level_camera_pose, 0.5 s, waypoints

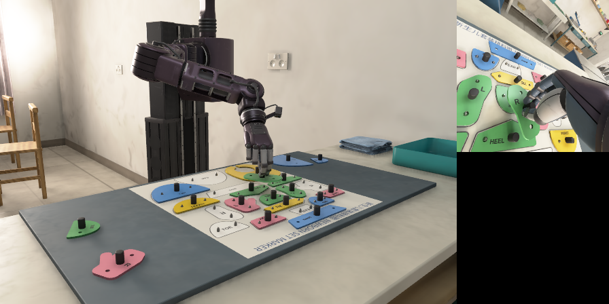R 84 255 886, 0 100 1, 19 1 -98, 6, tips 13 28 104, 20 45 105, 5 49 105, -8 34 51, -18 34 46. Base. Camera 333, 0 23 97, 100 0 0
R521564472500600501519501402006t500500500i500500500m500500500r500500500l500500500 B500500500

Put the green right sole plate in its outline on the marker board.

R501566450499600500482500402000t501505499i499498499m500496499
